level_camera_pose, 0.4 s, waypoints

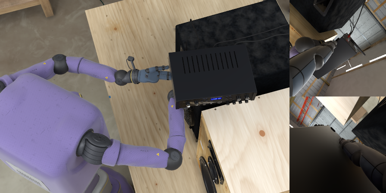R 185 1723 926, 40 -91 11, 89 41 21, 26, tips 49 89 63, 26 130 84, 7 130 84. L -32 1707 976, 55 -83 -8, -83 -55 10, 26, tips 51 -88 63, 26 -130 84, 7 -130 84. Camera 3275, -5 90 44, 100 6 0
R546931482540409511589541521026t500500500i500500500m500500500 L492927494555417492417445510026t500500500i500500500m500500500

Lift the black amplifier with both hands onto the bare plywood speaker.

R546929481536407511590538523011t498500501i500489511m500489511 L491926494553415492416447510011t501500500i500511511m500501502
